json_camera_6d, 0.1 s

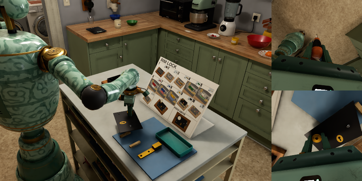R -29 112 1202, 0 84 54, -10 53 -84, 29. L -897 -375 1623, 0 86 51, 34 -48 81, 28. Base. Camera 797, 0 -86 -52
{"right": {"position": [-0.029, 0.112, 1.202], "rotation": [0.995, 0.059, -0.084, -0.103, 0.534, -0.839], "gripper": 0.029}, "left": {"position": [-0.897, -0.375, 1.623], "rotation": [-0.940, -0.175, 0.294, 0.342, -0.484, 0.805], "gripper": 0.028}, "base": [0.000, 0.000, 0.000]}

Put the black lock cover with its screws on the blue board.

{"right": {"position": [-0.022, 0.147, 1.174], "rotation": [0.990, 0.079, -0.119, -0.143, 0.520, -0.842], "gripper": 0.000}, "left": {"position": [-0.897, -0.375, 1.623], "rotation": [-0.940, -0.176, 0.294, 0.342, -0.484, 0.806], "gripper": 0.000}, "base": [0.000, 0.000, 0.000]}
